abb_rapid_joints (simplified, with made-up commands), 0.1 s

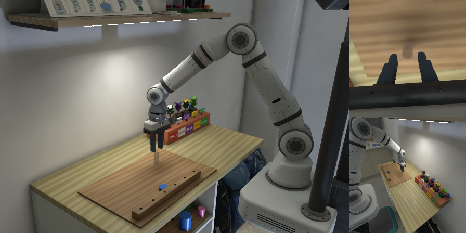R joints -20 28 106 0 46 23, 544 178 82, 0 0 -100, 4 100 0, 34. Torso joints 488. Base. Camera -215 1119 665, 55 -76 -35, -80 -59 3
MoveAbsJ [-20.3,28.1,105.6,-0.2,46.3,22.7], v10, fine, tool0;
g_MoveTo 34.4;
Set_torso [488.3];
Set_base [0.0,0.0,0.0];

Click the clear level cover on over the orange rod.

MoveAbsJ [-20.2,29.3,106.2,0.0,44.3,22.2], v50, fine, tool0;
